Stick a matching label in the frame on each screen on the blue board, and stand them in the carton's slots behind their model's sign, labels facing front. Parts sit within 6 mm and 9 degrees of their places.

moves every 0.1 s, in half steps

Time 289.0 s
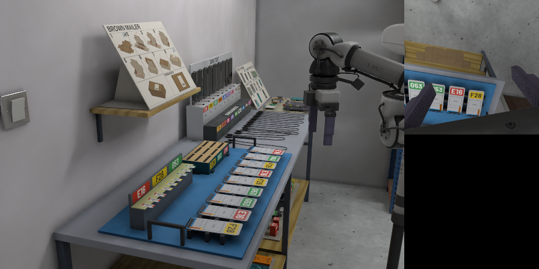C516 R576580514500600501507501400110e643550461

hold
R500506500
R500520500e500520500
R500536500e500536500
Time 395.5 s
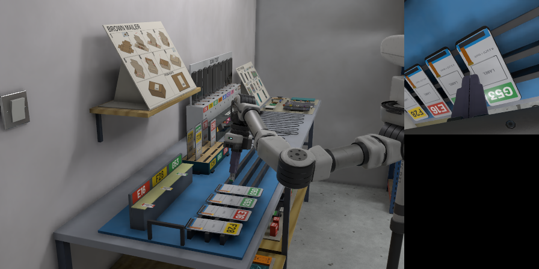C516 R527632583485597479550526582000e561599513

R531526481505448493500
R518528490502464496500
R507526496502480499500
R503516500500492500500
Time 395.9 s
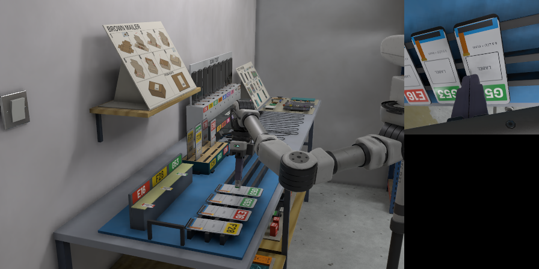C516 R530638581492597478531523592000e562601511

hold
hold
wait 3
R499500498
hold
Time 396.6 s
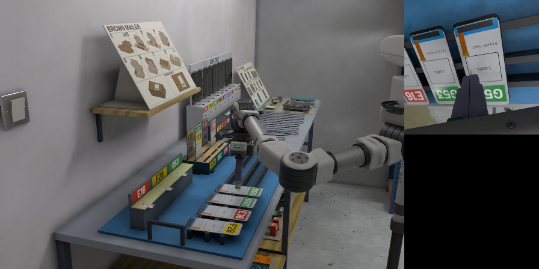C516 R530638581492597478531524592000e562601511

hold
hold
R500510500e500488497
R500520503503500497500e502484490
R504522510512500495500e505488485
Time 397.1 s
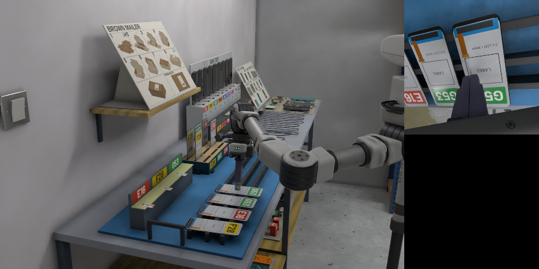C516 R530640582493597478531523592000e563599510

R506518516523500493500e510492475
R507520518535500488500e520496456
R505524515545500485500e530506443
R502522509547500483500e534528444
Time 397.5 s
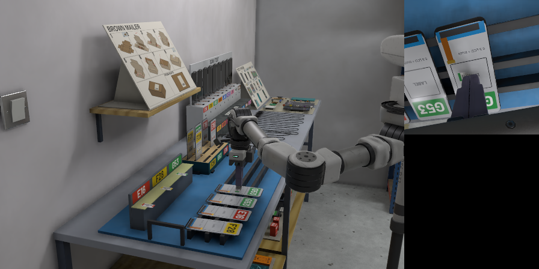C516 R531644585500600500532500595000e566599503

R501518504541500486500
R500514503526500491500
R500512503513500497516
R501510504
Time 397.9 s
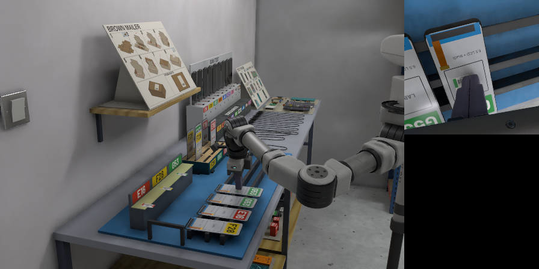C516 R531646586507598521531478592000e571606496

hold
R504506507
R504504507
R502504509
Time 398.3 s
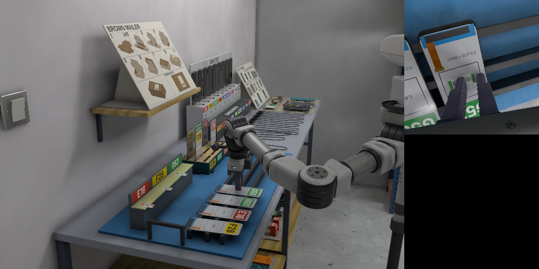C516 R532646587507598521531478592016e571606497

R502504509497500500500
R501498504491500502500
R502492499485500505500
R498494489477500507500
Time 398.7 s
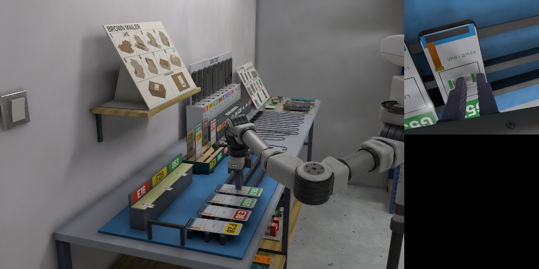C516 R532646587505599516531483593016e569603499

R494500481471500509500
R494510484478500508500
R496516490488500505500
R499514496
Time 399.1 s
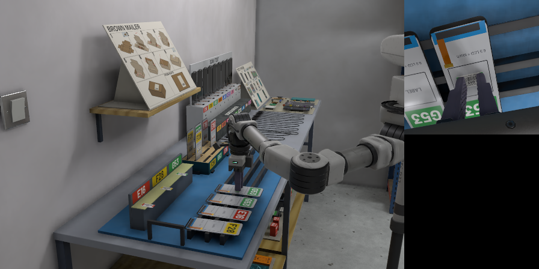C516 R531647584500600501532499595016e567598501

R500504500
R500496500
R502486499
R512478495502500509500
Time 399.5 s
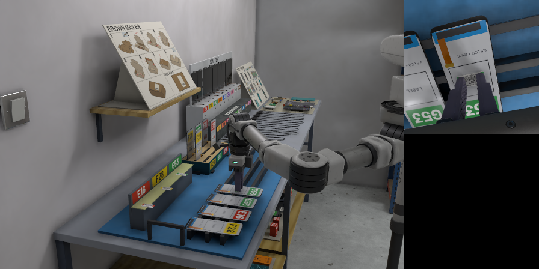C516 R531646584500600501532499595016e567597501

R526480491504500517540
R542486485509500529540
R551492482513500536540
R554498483514500541540e553524433
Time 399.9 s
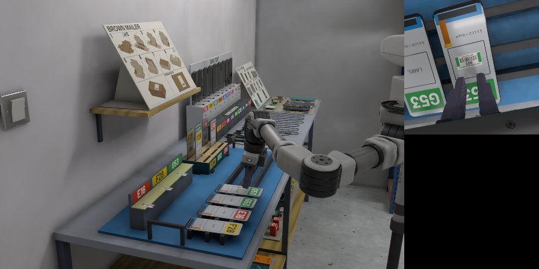C516 R538643582482598507532499595023e573597492

R549504484514500541540
R538506488512500532540
R525504492507500520526
R511502498504500510500
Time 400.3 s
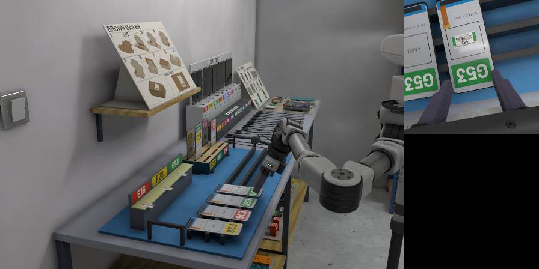C516 R547643579460590514532499595059e582602482

hold
hold
hold
hold
hold
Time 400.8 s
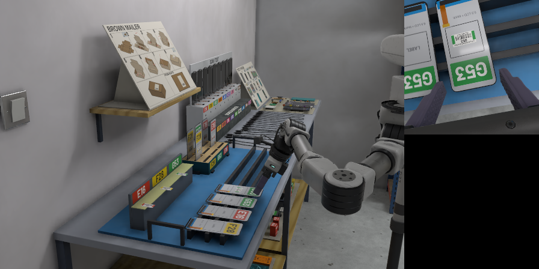C516 R547643579458590515532499595078e583602482

R497508500
R496516501
R493522504
R491522502
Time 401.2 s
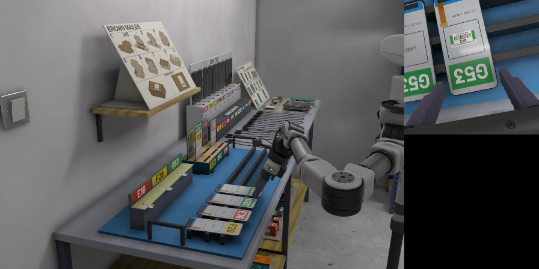C516 R546646580459590515532499595078e583603482

R491520502
R493516501502500499490
R495510504
R498504501500500500500
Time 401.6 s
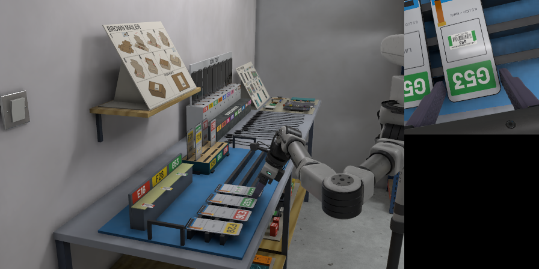C516 R545649580459590516532498595078e583605482

R500500500
hold
hold
R500498500
R500486500497502500496
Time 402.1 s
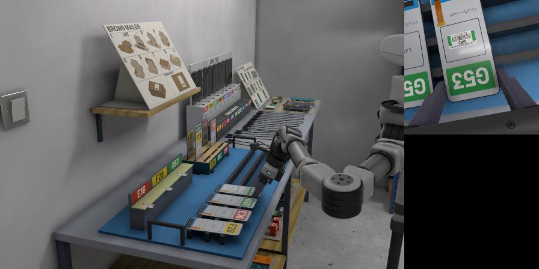C516 R545649580459590515532499595071e583605482

R498472501496504501500
R500452506493508504500
R498438510487514506500
R497434524475526508500
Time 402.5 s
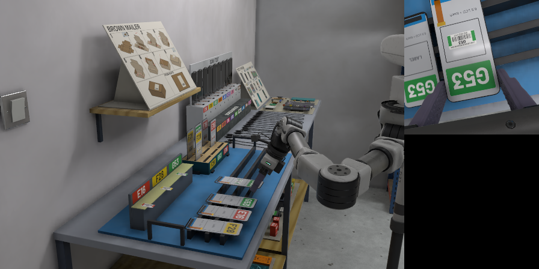C516 R545641581458590513537505593071e579598484

R494440539464538513500
R493444553455548515500
R492446558449552518500
R491446560449556518500
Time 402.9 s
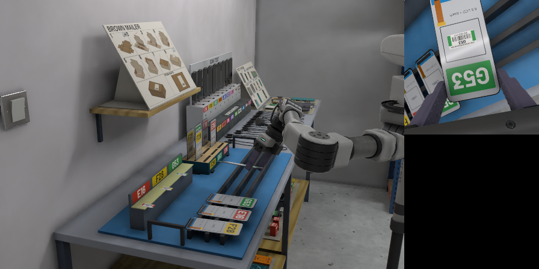C516 R543629590451587500561535571071e568580500

R491448560449556518500
R488450563450556519500
R485452566449554520500
R481456572449554520500
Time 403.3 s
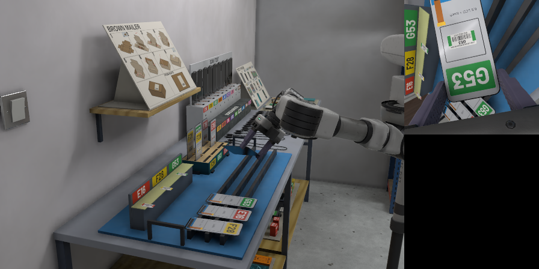C516 R540619603438578492574562525071e563564519

R478458575448556519500
R476460579449556518500e501460581
R473462582449556518500e495488573
R470468584449556518500e494500569
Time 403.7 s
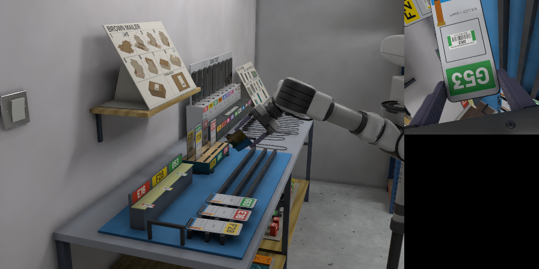C516 R535611619425566492565571472071e563555536

R467472587448556519500e491510563
R465474588449556520500e497506561
R462476591448556519500e495514552
R457478593448556519500e493522543
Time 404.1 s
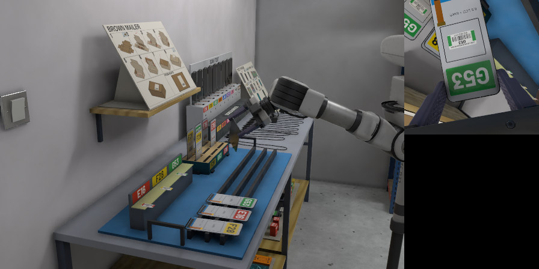C516 R528606637416554502536558427071e562557548

R454482596449556518500e494522542
R446486600450556519500e502506546
R440490602450556519500e508496546
R435498599453552517500
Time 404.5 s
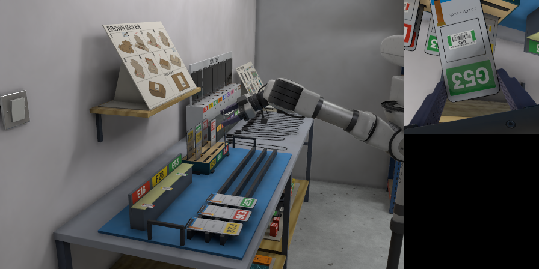C516 R517603657413546517496529404071e562559558

R433506590458546515500
R438510575468538512500
R448514556475528508500
R461516534485516505500
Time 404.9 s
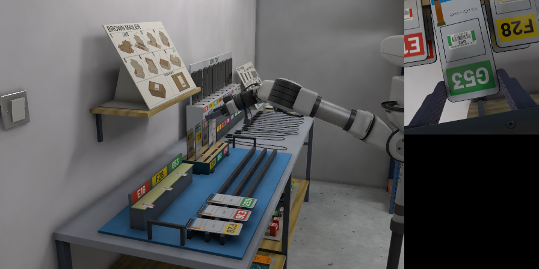C516 R505605673415544529469503405071e563561567

R473518521494508502500
R485512507
hold
R500500500
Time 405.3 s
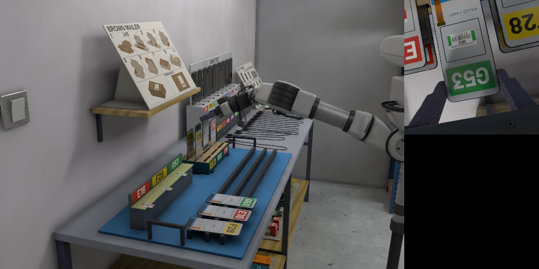C516 R501607675416544531466500406071e563563569

R500500500499500498500
hold
hold
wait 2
R500510500
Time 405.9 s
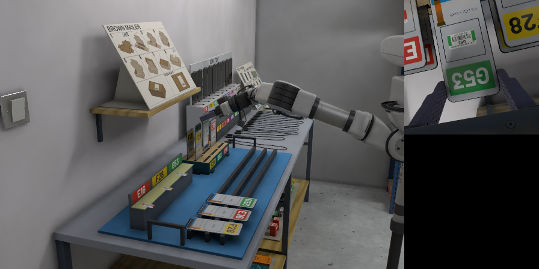C516 R501607675416545531465499406071e563563569

R500520500
R500530500
R499532498
R500536500
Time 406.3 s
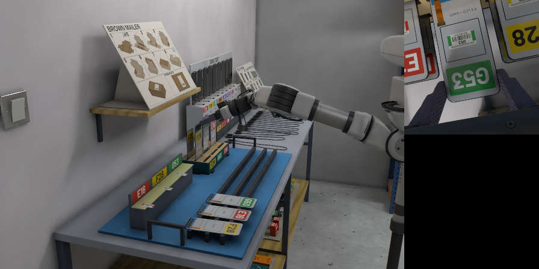C516 R501612675416545531465499406071e562565570

R500536500
R500532500
R500526500
R500520500
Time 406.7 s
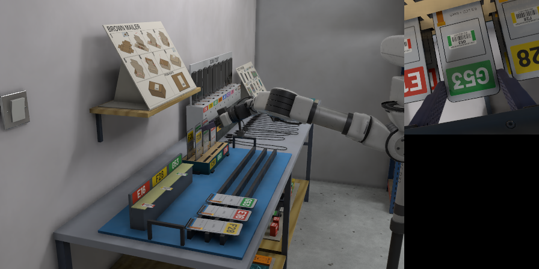C516 R501619675416545531465500406071e561569570

R500518500
hold
R500504500
hold
hold
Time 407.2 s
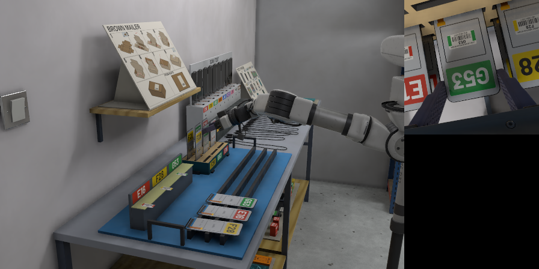C516 R501621675416545531465500406071e561570570

R500502500500500500510
R500502500500500500505
hold
hold
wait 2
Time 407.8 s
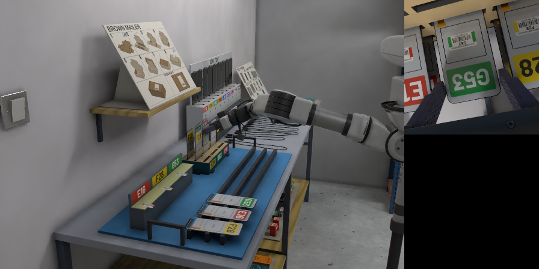C516 R501621675416545531465500406076e561570570

R506496498500500497500
R515492495499500496500
R531482487499500493500
R548474476498500489500
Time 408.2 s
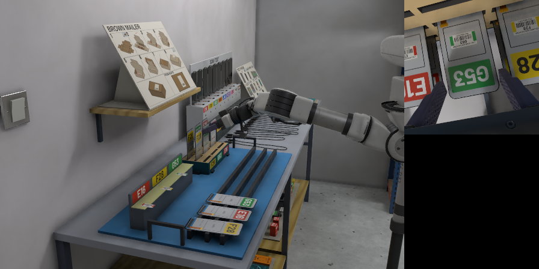C516 R504620674417547531465500406076e561568569

R551476464503496485500
R536486453511490485500
R517502435524482485460
R502514416537476484460
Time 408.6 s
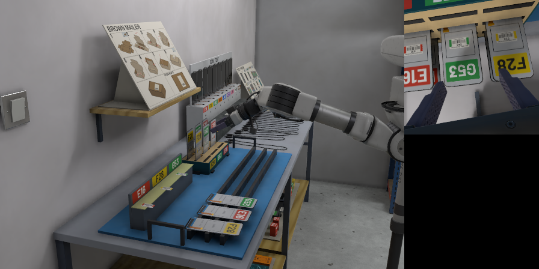C516 R512616665420553529472511405076e560563559

R493520397548470482460
R490524384555466481460e484546378
R486526377558464479466e492558369
R480526377558462479500e502566368
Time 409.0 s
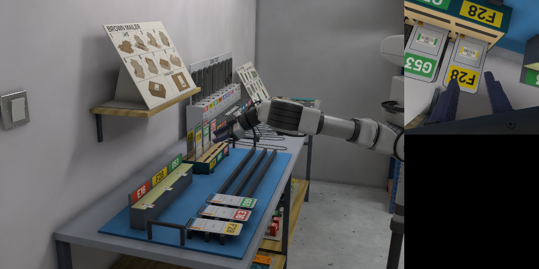C516 R511620642421553531498548412036e558572535

R475526376557464480500e515570371
R470528377555464481500e524578378
R463528378552466481500
R459526382551466482500
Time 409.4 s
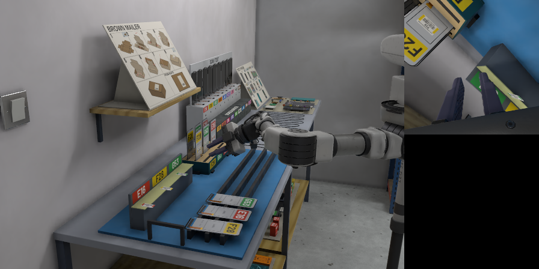C516 R505625617420552531526576440023e563587510

R457526386549468484500
R456526395545470485500
R455528415536476487500
R450528443529482491500
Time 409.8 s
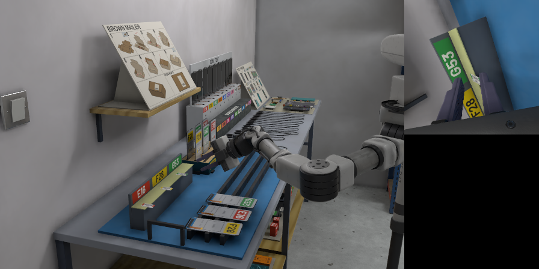C516 R497630596419551531544586474023e573602493

R453526470517488496500
R462522493
R477516504502500499500
hold
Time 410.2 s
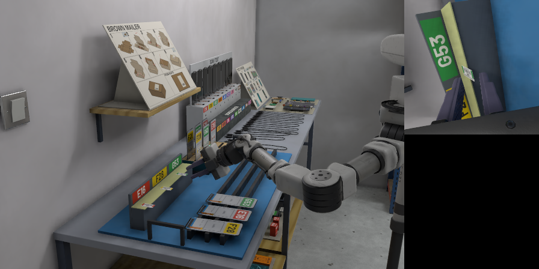C516 R489635593419550530547586483023e574607493

R498502501500500500500
hold
hold
R491502502
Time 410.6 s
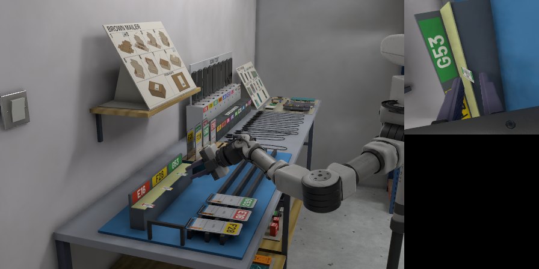C516 R489635593419550530547586483023e574607493

R482506507
R478508508
R480508507500500500476
R488504505
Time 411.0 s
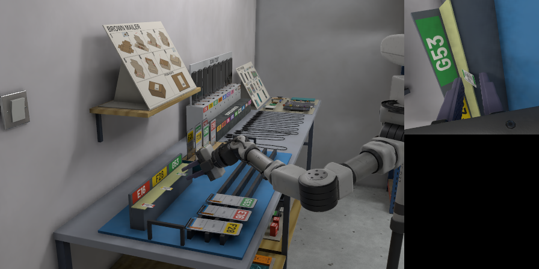C516 R485637595419550530547586483023e572607495

hold
hold
hold
hold
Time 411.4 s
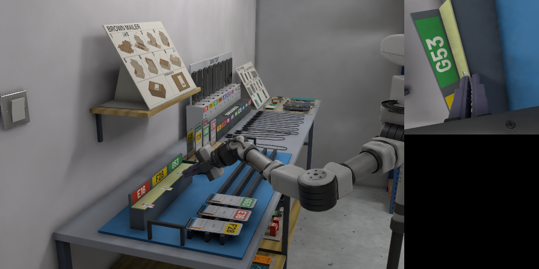C516 R484637595419550530547586483004e572607496

R497500500
R496492501
R496484501
R498474501499500498500
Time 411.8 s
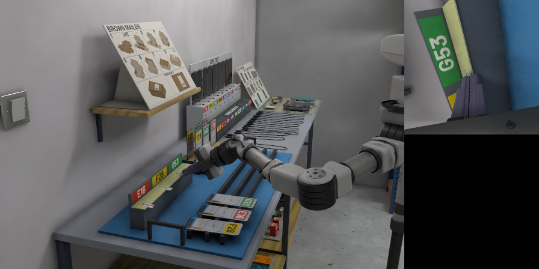C516 R484635595419550531547586483000e571606496

R502468499498498494500
R516468494495496485500
R535472485493492477500
R551480474491480463500
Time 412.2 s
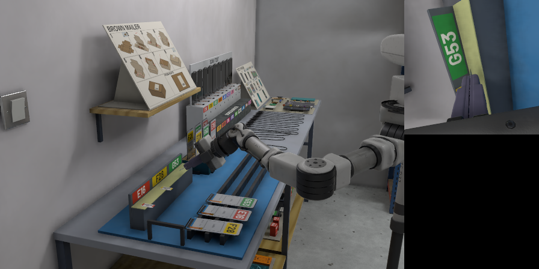C516 R487629594423558527556581482000e570599496

R558488463493468453500
R555498457495456449500
R553506451495448449500
R552508450499442453500
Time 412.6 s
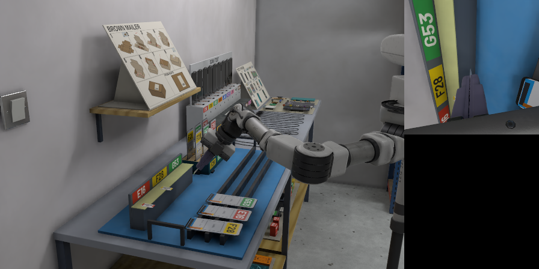C516 R498628585443582505582557499000e567590500

R553510448503436461500
R550510448507432468500
R550510448507428475500e502486499
R549510450507426481500e509454489
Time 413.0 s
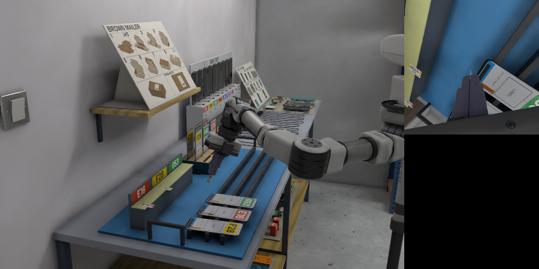C516 R508630575466593488584536540000e567588501

R550510451507426486500e514442485
R549510452506428489500e518442481
R546512455506430489500e521448479
R537518463506438492500e518458484
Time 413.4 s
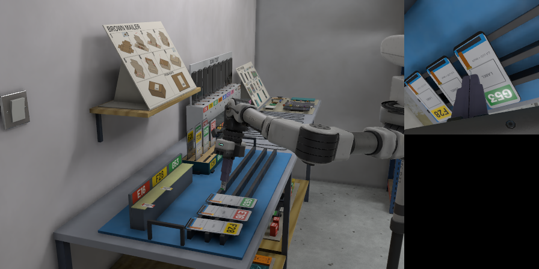C516 R517632566481596480560528575000e570576497

R528526471505448493500e512484487
R515530484502466496500
R505526493502480499500
R500514500
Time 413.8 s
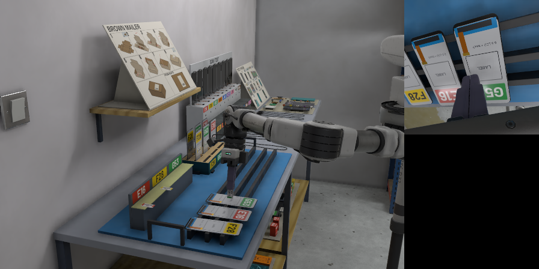C516 R522637561492597478535524591000e572575496

R500506500
R500500500500500500500
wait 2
R500500500
R501500502
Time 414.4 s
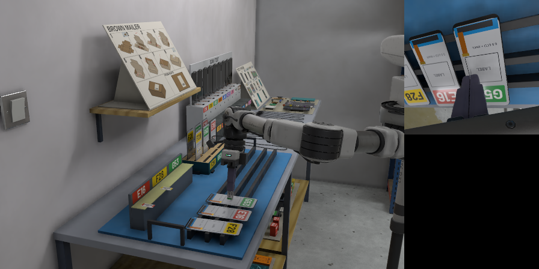C516 R522638561492597478533523592000e572575496

hold
hold
hold
R500510500
R500518500503500497500
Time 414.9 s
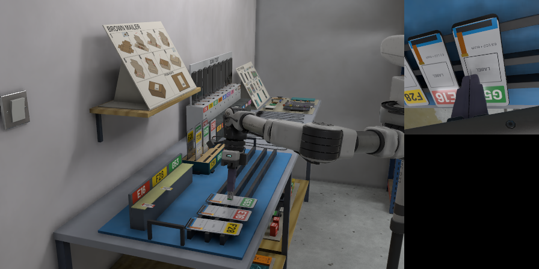C516 R522639561492597478533523592000e572576496

R502522509512500495500
R504518517522500492500
R506520519535500488500
R505524515545500485500
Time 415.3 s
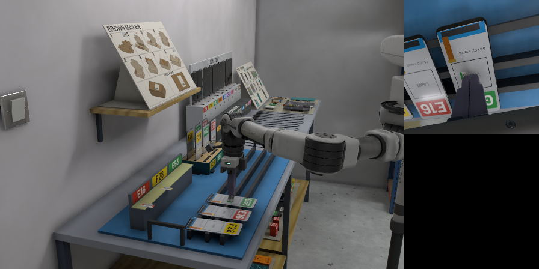C516 R523643564499600496533504594000e573582493

R504522507547500483500
R501518504541500486500
R500514503525500492500
R503514503510500496516
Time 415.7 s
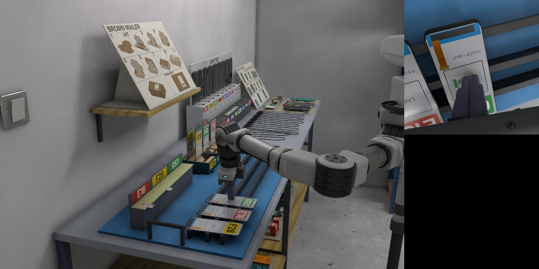C516 R524646565507598520533479592000e578593485

R503510503
R503508503502500499500
hold
hold
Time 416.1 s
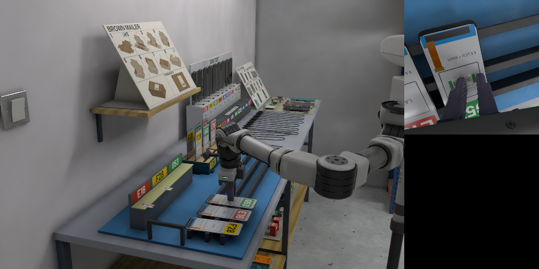C516 R524647566507598521533478592016e578594485

R500508500
hold
R501506504
R502506509
R504506510
